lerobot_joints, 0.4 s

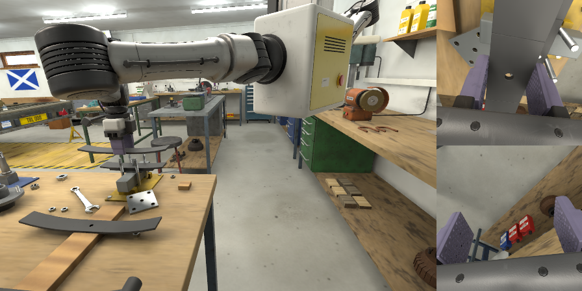R joints 20 125 -21 139 114 -68 31, 275 -416 336, 0 0 -100, 0 -100 0, 94. L joints 67 88 -80 119 83 -79 71, 369 465 167, 0 0 -100, 63 -77 0, 45. Torso joints 441. Base. Camera -347 710 383, 70 -65 -30, -69 -72 -4
{"right_j1.pos": 19.8, "right_j2.pos": 125.0, "right_j3.pos": -21.5, "right_j4.pos": 138.5, "right_j5.pos": 114.4, "right_j6.pos": -67.6, "right_j7.pos": 31.0, "right_grip.pos": 100, "left_j1.pos": 66.9, "left_j2.pos": 88.0, "left_j3.pos": -80.2, "left_j4.pos": 119.4, "left_j5.pos": 82.6, "left_j6.pos": -79.0, "left_j7.pos": 71.4, "left_grip.pos": 48, "t1.pos": 440.7, "forward.pos": 0.0, "left.pos": 0.0, "turn_left.pos": 0.0}

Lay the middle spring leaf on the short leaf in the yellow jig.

{"right_j1.pos": 19.8, "right_j2.pos": 124.9, "right_j3.pos": -21.5, "right_j4.pos": 138.6, "right_j5.pos": 114.3, "right_j6.pos": -67.5, "right_j7.pos": 31.0, "right_grip.pos": 100, "left_j1.pos": 66.2, "left_j2.pos": 81.7, "left_j3.pos": -79.7, "left_j4.pos": 118.0, "left_j5.pos": 80.6, "left_j6.pos": -79.5, "left_j7.pos": 76.1, "left_grip.pos": 37, "t1.pos": 440.9, "forward.pos": 0.0, "left.pos": 0.0, "turn_left.pos": 0.0}
